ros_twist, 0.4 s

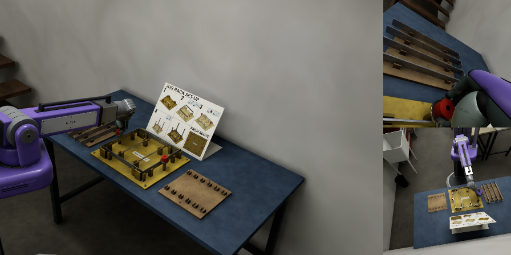R 553 311 75, 0 0 -100, 9 100 0, 24, tips 14 27 122, 21 67 123, 4 66 123, -13 59 119, -28 62 108. Base. Camera -5 -1280 1105, 46 73 -50, 87 -49 9

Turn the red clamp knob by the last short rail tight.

twist: {linear: {x: -0.002, y: 0.000, z: 0.000}, angular: {x: -0.01, y: -0.01, z: -1.88}}
gripper: {position: 0.009}
thumb: {thumb_x: 0.003, thumb_y: 0.002, thumb_z: 0.000}
index: {index_x: 0.002, index_y: -0.003, index_z: 0.000}
middle: {middle_x: 0.000, middle_y: 0.000, middle_z: 0.000}
ring: {ring_x: 0.000, ring_y: 0.000, ring_z: 0.000}
little: {little_x: 0.000, little_y: 0.000, little_z: 0.000}
cmd_vel: {linear: {x: 0.000, y: 0.000}, angular: {z: 0.000}}
